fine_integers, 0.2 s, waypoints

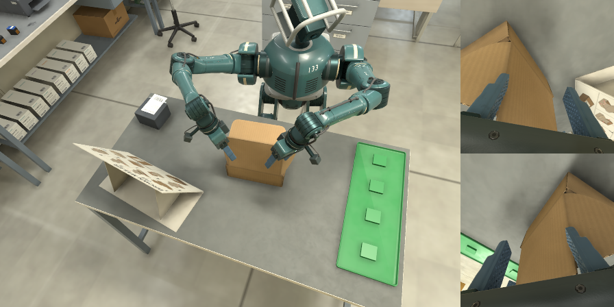R 520 -221 213, 9 39 -92, -78 -54 -30, 71. L 540 -47 210, 2 -38 -93, 66 -69 30, 70. Base. Camera 1079 -39 1059, -54 -17 -83, -16 98 -9
52002,-22131,21282,-24537,12217,1318,7089,54015,-4673,21033,25886,9738,-1664,7044,0,0,0

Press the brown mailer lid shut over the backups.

49609,-21763,20659,-24237,11631,-464,7039,51594,-4572,20510,25432,9168,61,6987,-13,-2,1
